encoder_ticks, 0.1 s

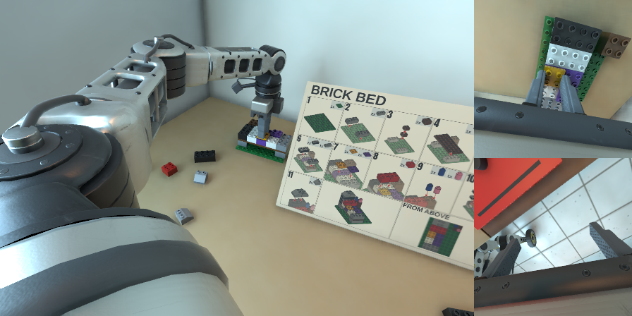R joints 91 1 81 87 90 99 92, 378 -530 184, 0 0 -100, 0 -100 0, 110. L joints 85 60 -95 58 93 -81 116, 497 501 73, 0 0 -100, 88 47 0, 25. Torso joints 347. Base. Head 54 40. Camera 89 69 469, 44 62 -65, 81 -58 0
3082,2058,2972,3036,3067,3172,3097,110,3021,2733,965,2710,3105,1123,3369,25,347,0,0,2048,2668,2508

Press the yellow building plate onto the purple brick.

3082,2056,2971,3035,3067,3172,3099,110,3009,2728,965,2699,3107,1133,3364,1,347,0,0,2048,2668,2508
